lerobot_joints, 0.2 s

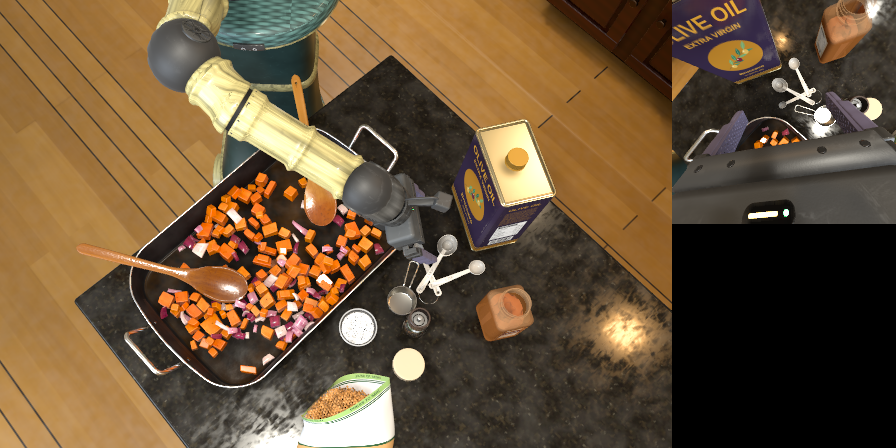R joints 5 67 63 84 140 -44 -45, 548 375 197, -8 49 -87, 98 18 0, 110. Torso joints 856. Camera 940 237 1239, -35 -1 -94, -5 100 1
{"j1.pos": 4.5, "j2.pos": 67.0, "j3.pos": 62.7, "j4.pos": 83.9, "j5.pos": 139.9, "j6.pos": -44.1, "j7.pos": -44.8, "grip.pos": 100, "t1.pos": 856.0}

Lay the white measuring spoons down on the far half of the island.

{"j1.pos": 9.1, "j2.pos": 62.6, "j3.pos": 63.4, "j4.pos": 91.9, "j5.pos": 140.6, "j6.pos": -38.7, "j7.pos": -39.0, "grip.pos": 100, "t1.pos": 855.9}
